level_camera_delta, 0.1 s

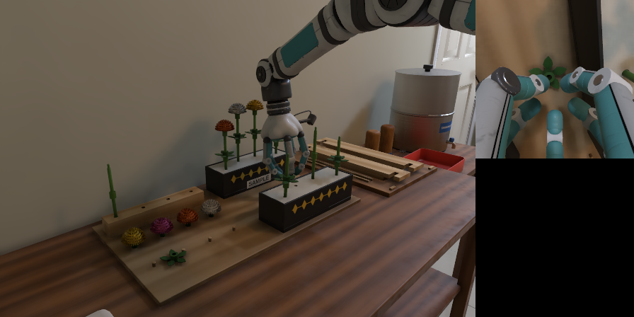R 121 363 889, 14 98 -16, -45 -8 -89, 30, tips 0 -23 147, 22 -7 146, 13 18 146, -13 19 147, -22 -7 146. Base. Camera 441, -1 34 94, 100 2 0

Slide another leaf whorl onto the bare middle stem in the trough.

R501506501500501500501i500500500m500500500r500501500l500500500 B500500500
